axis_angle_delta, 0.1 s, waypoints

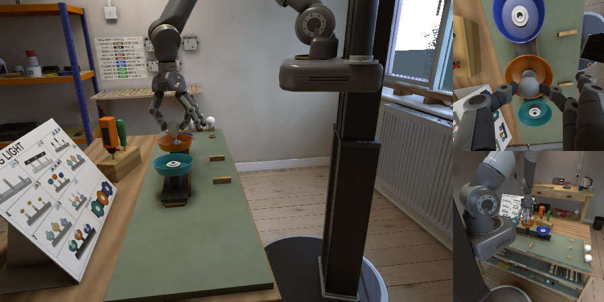R 517 164 206, 0 0 -100, -99 -12 0, 38, tips 0 -32 176, 30 99 175, 0 30 177, -30 95 176. Base. Camera 124 1091 476, 21 -91 -35, -98 -21 -3

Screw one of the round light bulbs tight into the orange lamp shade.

position: -0.1 0.0 -0.7; rotation: 0.34 -0.93 -0.13 0.2; gripper: 2.3; thumb: 0.0 1.1 -0.3; index: 0.0 0.0 0.0; middle: 0.0 -1.8 -0.5; ring: 0.0 0.0 0.0
base: 0.1 0.0 0.0
